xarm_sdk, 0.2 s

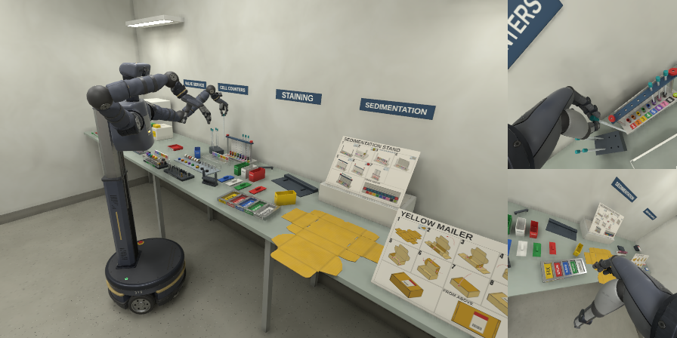R 425 -331 496, 0 0 -100, 100 0 0, 96, tips 15 -12 123, 21 106 124, 4 106 125, -13 107 122, -28 104 102. L 588 542 375, 0 1 -100, -84 -55 0, 4, tips 13 -36 125, 24 -54 125, 7 -57 126, -10 -41 61, -21 -40 55. Base. Camera 512 -1730 777, 14 92 -36, 99 -14 2
right.set_servo_cartesian([424.9, -331.3, 496.3, 179.9, 0.2, 90.2])
right.set_gripper_position(850)
right.move_thumb(14.9, -12.1, 123.1)
right.move_index(21.1, 105.7, 124.2)
right.move_middle(4.0, 106.3, 125.3)
right.move_ring(-12.5, 106.7, 121.6)
right.move_little(-28.1, 104.4, 102.2)
left.set_servo_cartesian([588.1, 542.4, 374.5, -179.7, 0.4, -56.8])
left.set_gripper_position(40)
left.move_thumb(13.3, -35.8, 124.8)
left.move_index(23.8, -53.8, 125.1)
left.move_middle(7.1, -56.9, 126.0)
left.move_ring(-9.5, -41.0, 61.2)
left.move_little(-21.3, -40.2, 54.9)
base.move(0.0, 0.0, 0.0)

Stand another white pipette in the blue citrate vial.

right.set_servo_cartesian([424.9, -331.4, 496.2, 179.9, 0.1, 90.3])
right.move_thumb(14.9, -12.0, 123.1)
left.set_servo_cartesian([621.6, 510.7, 402.0, -179.2, 0.5, -58.5])
left.set_gripper_position(0)
left.move_thumb(13.7, -40.8, 123.4)
left.move_index(23.3, -51.4, 124.3)
left.move_middle(6.9, -54.2, 125.6)
left.move_ring(-9.6, -41.2, 61.1)
left.move_little(-21.0, -40.2, 54.7)
